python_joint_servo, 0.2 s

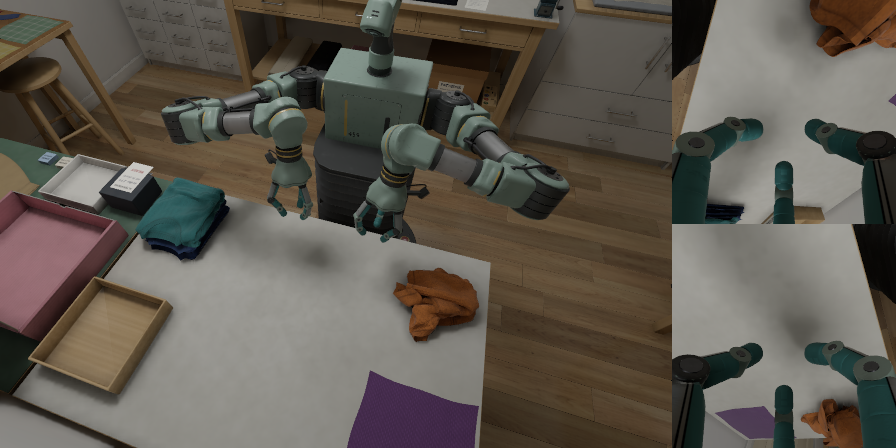R joints 99 36 -73 128 135 -121 14, 416 -113 164, 26 10 -96, -49 87 -5, 43, tips 0 -30 147, 26 15 147, -26 15 147. L joints 102 34 -77 126 -124 116 114, 419 97 164, 26 -11 -96, 52 85 4, 43, tips 0 30 147, 26 -15 147, -26 -15 147. Torso joints 259. Base. Camera 916 146 863, -56 -17 -81, -29 96 0
right.servo_j([1.733, 0.633, -1.277, 2.240, 2.365, -2.110, 0.250])
right.gripper.move(0.043)
right.move_thumb(0.000, -0.030, 0.147)
right.move_index(0.026, 0.015, 0.147)
right.move_middle(-0.026, 0.015, 0.147)
left.servo_j([1.781, 0.587, -1.345, 2.207, -2.167, 2.017, 1.982])
left.gripper.move(0.043)
left.move_thumb(0.000, 0.030, 0.147)
left.move_index(0.026, -0.015, 0.147)
left.move_middle(-0.026, -0.015, 0.147)
torso.move(0.259)
base.move(0.000, 0.000, 0.000)

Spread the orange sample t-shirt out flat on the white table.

right.servo_j([1.731, 0.638, -1.274, 2.244, 2.365, -2.108, 0.248])
right.move_thumb(0.000, -0.030, 0.146)
right.move_middle(-0.025, 0.015, 0.147)
left.servo_j([1.784, 0.581, -1.346, 2.206, -2.168, 2.020, 1.985])
left.move_thumb(0.000, 0.029, 0.147)
left.move_index(0.025, -0.014, 0.147)
left.move_middle(-0.025, -0.014, 0.147)
base.move(0.003, 0.021, 0.001)
